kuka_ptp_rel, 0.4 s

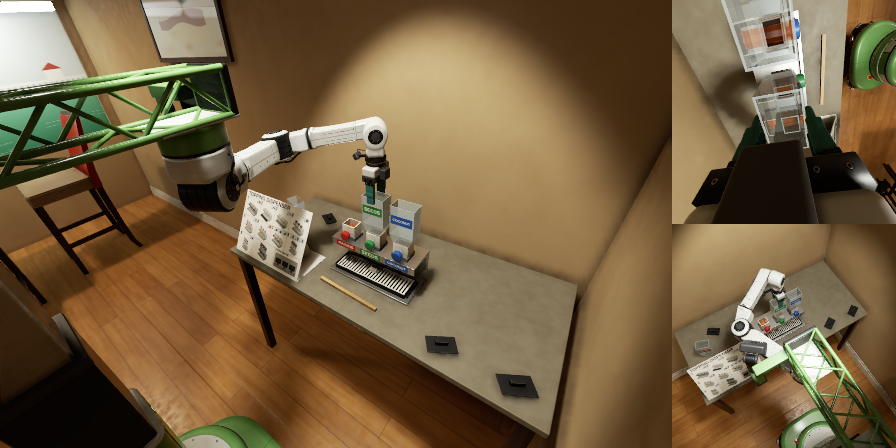R joints -29 84 83 87 -84 -96 33, 826 -141 372, 0 -1 -100, -100 0 0, 55. Torso joints 594. Base. Camera 33 -642 890, 62 55 -55, 62 -78 -8

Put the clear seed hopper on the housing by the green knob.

PTP_REL {A1 -0.03, A2 -0.66, A3 0.40, A4 -0.15, A5 0.65, A6 0.46, A7 0.21}
GRIP(45.5)
